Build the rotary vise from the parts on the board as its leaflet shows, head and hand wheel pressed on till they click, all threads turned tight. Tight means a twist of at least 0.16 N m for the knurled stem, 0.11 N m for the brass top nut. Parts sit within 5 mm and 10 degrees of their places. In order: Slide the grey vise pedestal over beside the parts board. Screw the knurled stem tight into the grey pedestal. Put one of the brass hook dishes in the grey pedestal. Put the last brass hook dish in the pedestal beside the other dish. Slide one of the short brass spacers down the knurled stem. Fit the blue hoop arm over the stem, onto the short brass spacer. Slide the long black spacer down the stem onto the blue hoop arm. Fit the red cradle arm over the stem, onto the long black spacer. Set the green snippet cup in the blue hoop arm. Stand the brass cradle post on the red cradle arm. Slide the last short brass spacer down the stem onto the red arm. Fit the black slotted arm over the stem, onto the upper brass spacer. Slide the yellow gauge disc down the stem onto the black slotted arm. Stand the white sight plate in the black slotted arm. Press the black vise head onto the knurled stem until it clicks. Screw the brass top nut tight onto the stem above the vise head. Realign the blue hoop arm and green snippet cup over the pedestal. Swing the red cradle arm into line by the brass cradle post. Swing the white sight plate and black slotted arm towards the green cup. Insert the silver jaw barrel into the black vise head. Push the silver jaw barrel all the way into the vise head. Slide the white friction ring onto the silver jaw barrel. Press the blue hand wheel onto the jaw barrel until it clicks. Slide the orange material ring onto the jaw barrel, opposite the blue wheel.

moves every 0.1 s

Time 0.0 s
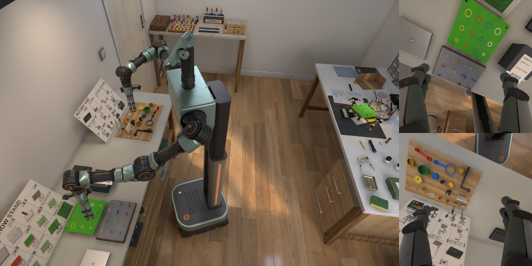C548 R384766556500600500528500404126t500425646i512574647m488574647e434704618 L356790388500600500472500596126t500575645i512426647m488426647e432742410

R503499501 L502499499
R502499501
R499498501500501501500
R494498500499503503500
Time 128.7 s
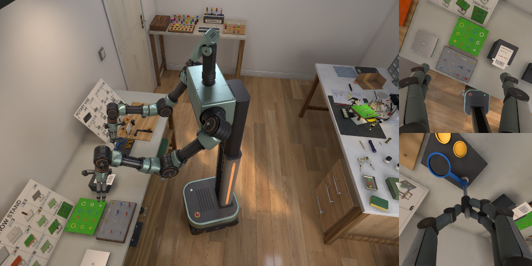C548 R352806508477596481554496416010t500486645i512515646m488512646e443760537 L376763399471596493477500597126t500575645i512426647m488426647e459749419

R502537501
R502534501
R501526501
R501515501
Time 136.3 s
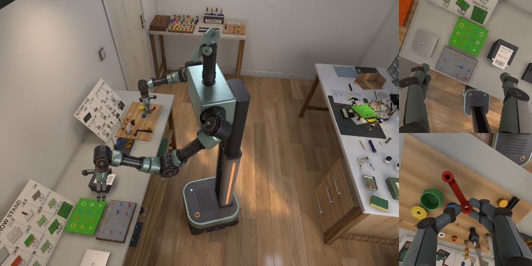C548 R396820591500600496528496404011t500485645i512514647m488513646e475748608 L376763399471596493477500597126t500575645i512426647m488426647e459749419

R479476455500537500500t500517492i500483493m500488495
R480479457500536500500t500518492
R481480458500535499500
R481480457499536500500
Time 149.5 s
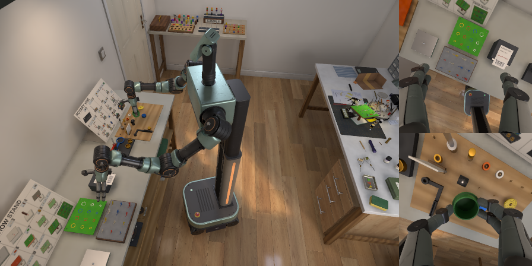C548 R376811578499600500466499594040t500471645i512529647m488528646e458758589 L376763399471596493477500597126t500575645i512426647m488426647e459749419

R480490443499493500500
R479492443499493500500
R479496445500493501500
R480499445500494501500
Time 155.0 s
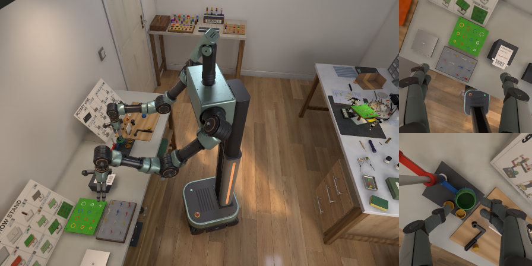C548 R357814527492600499447497585053t500464645i512535647m488535646e440759543 L376763399471596493477500597126t500575645i512426647m488426647e459749419

hold
hold
R507497508500501500500t500504500i500495499m500496500
R513495518t500511500i500487499m500488500
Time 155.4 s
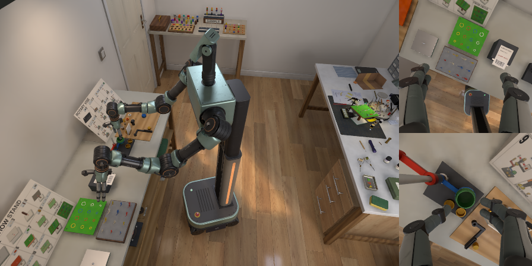C548 R357813528492600499447497585052t500465645i512534647m488534647e441759544 L376763399471596493477500597126t500575645i512426647m488426647e459749419

R517495532499503501500t500511500m500488500
R518496543499504502500t500511500i500488500m500488500
R513501553500505502500t500502500i500499500m500498500
R506506558500506502500t500506499i500496499m500495499
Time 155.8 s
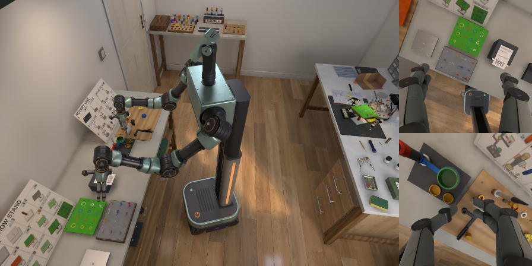C548 R364812546490599499452496588027t500477645i512522646m488522647e448764559 L376763399471596493477500597126t500575645i512426647m488426647e459749419

R495511558499506502500t500501500i500499500m500499500
R486516556499506502500t500504499i500496499m500496499
R479518547500505502500t500501501i500498501m500498501
R478517537500504502500t500502500i500499500m500498500
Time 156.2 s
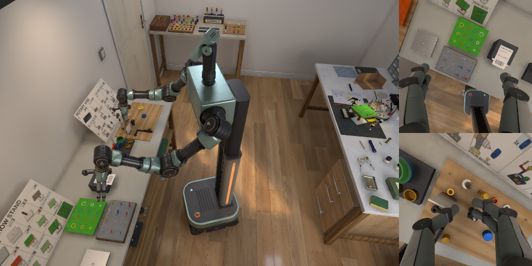C548 R359819569487599499460496592022t500480645i512519646m488519646e446759572 L376763400471596493477500597126t500575645i512426647m488426647e459749419

R482513525501503502500t500507498i500495499m500495499
R488508514t500501500i500499500m500498500
R494504506t500504499i500496499m500496499
R499500501t500497502i500502501m500502501
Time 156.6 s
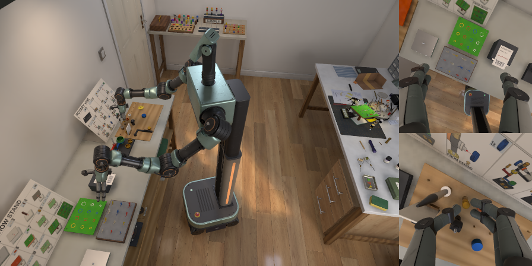C548 R352824578486599500463495593016t500483644i512517646m488516646e440754572 L376763399471596493477500597126t500575645i512426647m488426647e459749419

hold
Rt500497501i500502501
hold
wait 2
R501498498
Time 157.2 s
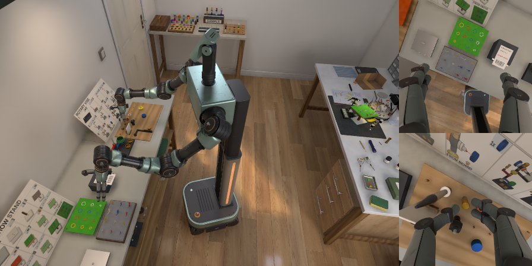C548 R352824577486599500463494593020t500481645i512518647m488518647e440754572 L376763399471596493477500597126t500575645i512426647m488426647e459749419

hold
hold
hold
R502507499499501500500
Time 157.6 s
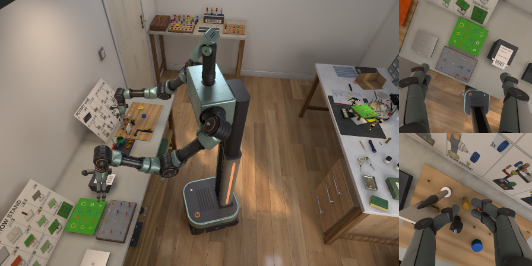C548 R352824577486599500463495593020t500481645i512518647m488518647e440754572 L376763399471596493477500597126t500575645i512426647m488426647e459749419

R502515499
R501516499
R501513499
R502508500
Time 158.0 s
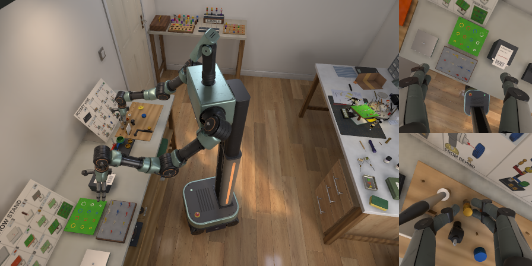C548 R352831577486599499464496593020t500481645i512518647m488518647e438753570 L376763399471596493477500597126t500575645i512426647m488426647e459749419

R502502500500500501500
hold
hold
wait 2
Rt500505500i500495500m500495500
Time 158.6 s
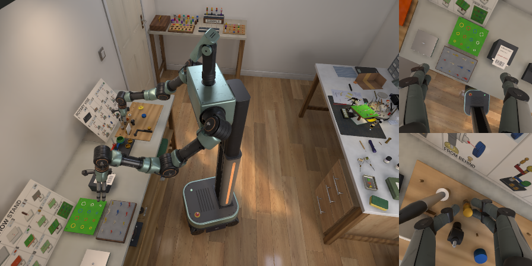C548 R352832577485599499464495593020t500481645i512518647m488518647e438754570 L376763399471596493477500597126t500575645i512426647m488426647e459749419

hold
Rt500505500i500495500m500494500
Rt500505500i500495500m500494500
Rt500505500i500495500m500494500
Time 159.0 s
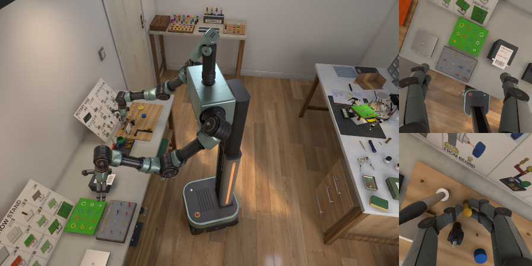C548 R352832577485599499464495593009t500486645i512513647m488512647e438754570 L376763399471596493477500597126t500575645i512426647m488426647e459749419

Rt500499500i500494500m500499500
Rt500503499i500497499m500497499
Rt500508496i500495497m500494497
Rt500513494i500493496m500491496
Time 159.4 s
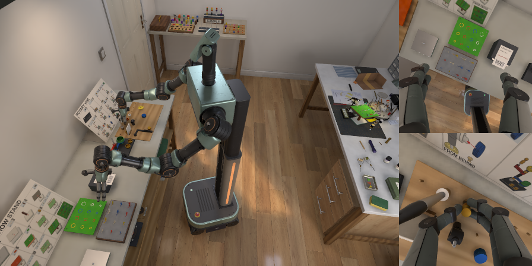C548 R352832577485599499464495593007t500487646i512511647m488510647e438754570 L376763399471596493477500597126t500575645i512426647m488426647e459749419

Rt500510496i500494497m500493497
hold
hold
hold
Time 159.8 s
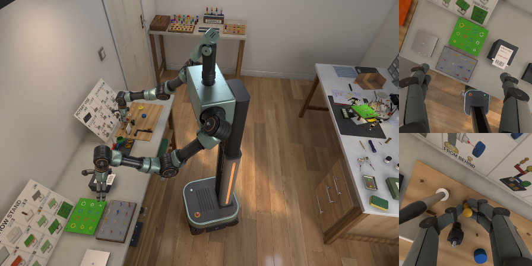C548 R352832577485599499464495593005t500488645i512511646m488510647e438754570 L376763399471596493477500597126t500575645i512426647m488426647e459749419

hold
hold
hold
R502493500
R502485500
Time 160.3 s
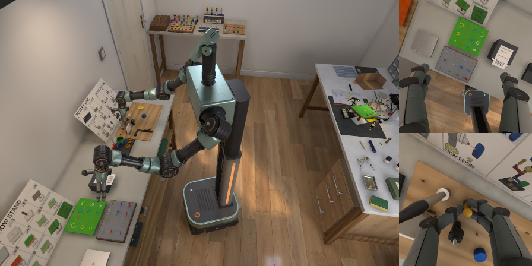C548 R352830577485599499464495593005t500488645i512511646m488510647e439754570 L376763399471596493477500597126t500575645i512426647m488426647e459749419

R503475498500499500500
R507466495500497500500
R514460487500494500500t500510496i500492497m500492497
R524460477500491499500t500511495i500491496
